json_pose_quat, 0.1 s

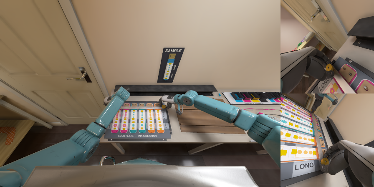R 484 -174 34, 3 4 -100, 68 73 5, 22, tips 15 27 124, 24 64 125, 6 64 125. L 484 208 34, 1 5 -100, -23 -97 -5, 20, tips 15 -29 124, 24 -64 125, 6 -64 125. Base. Head 0 50. Camera 111 0 628, 64 0 -77, 0 -100 0
{"right": {"position": [0.484, -0.174, 0.034], "rotation": [0.008, 0.365, 0.931, 0.023], "gripper": 0.022, "thumb": [0.015, 0.027, 0.124], "index": [0.024, 0.064, 0.125], "middle": [0.006, 0.064, 0.125]}, "left": {"position": [0.484, 0.208, 0.034], "rotation": [0.023, -0.993, 0.114, -0.003], "gripper": 0.020, "thumb": [0.015, -0.029, 0.124], "index": [0.024, -0.064, 0.125], "middle": [0.006, -0.064, 0.125]}, "base": [0.000, 0.000, 0.000], "head": [0.001, 0.872]}

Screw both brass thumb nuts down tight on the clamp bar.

{"right": {"position": [0.483, -0.173, 0.034], "rotation": [0.011, 0.481, 0.876, 0.022], "gripper": 0.005, "thumb": [0.016, 0.033, 0.123], "index": [0.024, 0.063, 0.125], "middle": [0.006, 0.061, 0.124]}, "left": {"position": [0.483, 0.209, 0.035], "rotation": [0.024, -0.970, 0.242, -0.006], "gripper": 0.004, "thumb": [0.016, -0.042, 0.121], "index": [0.023, -0.060, 0.123], "middle": [0.006, -0.059, 0.123]}, "head": [0.000, 0.871]}
